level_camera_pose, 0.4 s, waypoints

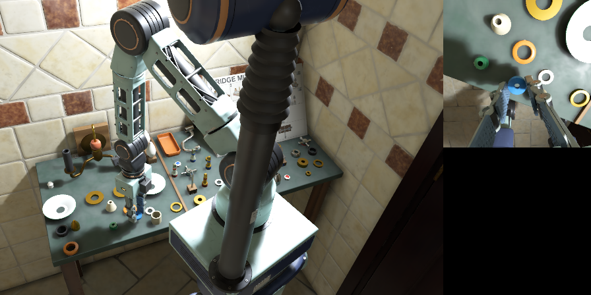R -176 994 779, 0 100 0, 46 0 89, 31. Base. Camera 1049, 6 67 74, 100 -9 0
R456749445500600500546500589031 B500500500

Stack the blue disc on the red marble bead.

R437727472500600500544500590026
